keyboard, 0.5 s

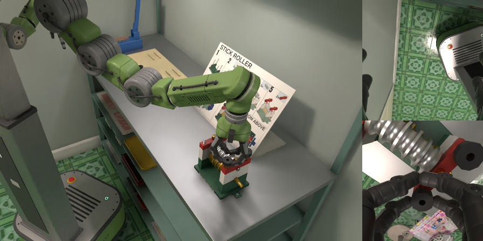R 153 651 626, 0 100 0, 95 0 -31, 0, tips 18 -9 142, 18 3 140, -18 18 146, -18 -20 146. L -585 648 1409, 0 100 0, 62 0 -78, 126, tips 18 74 147, 18 -74 147, -18 -74 147, -18 74 147. Base. Camera 809, 1 63 77, 100 -2 0

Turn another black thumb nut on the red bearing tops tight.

R> d7 s5 e30 thumb 0 -16 8 index 0 21 15 middle 0 19 14 ring 0 -18 14
